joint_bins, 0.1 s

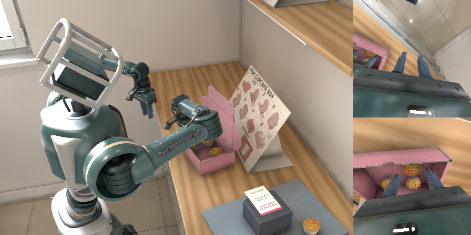R joints 95 0 -107 82 -96 71 -98, 478 75 62, 24 1 -97, -4 100 0, 66. L joints 107 65 -100 129 -84 88 -106, 354 240 156, 5 0 -100, -17 99 0, 30. Torso joints 429. Base. Camera -154 -966 984, 40 74 -55, 86 -51 -7

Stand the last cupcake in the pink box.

135 141 131 141 131 133 131 152 128 128 128 128 128 128 128 70 128 128 128 128
